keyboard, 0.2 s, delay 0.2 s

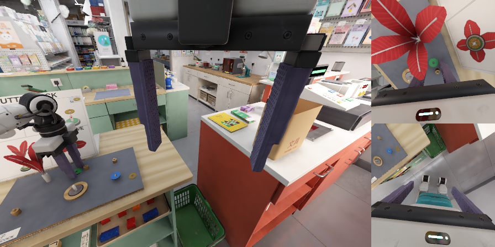R 22 122 144, 0 100 0, 96 0 -27, 128. L -410 403 357, 0 100 0, -17 0 99, 43. Base. Camera 431, 0 50 87, 100 0 0

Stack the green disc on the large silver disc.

L> x3
